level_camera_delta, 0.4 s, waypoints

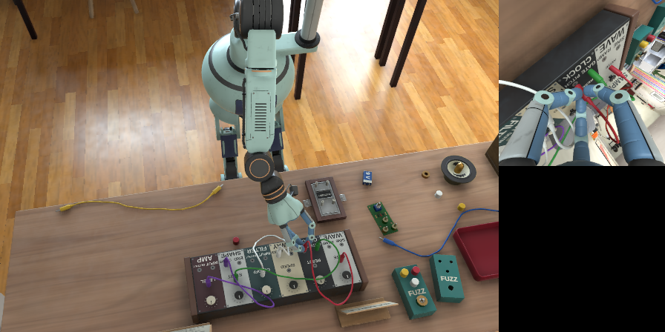R 150 1108 566, 47 73 -50, 50 -69 -53, 5, tips 0 -8 143, 11 5 145, -11 5 145. Base. Camera 1199, 1 80 60, 100 -1 0

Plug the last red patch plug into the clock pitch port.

R500517500500500499495t500503499i485495492m515495491 B500500500
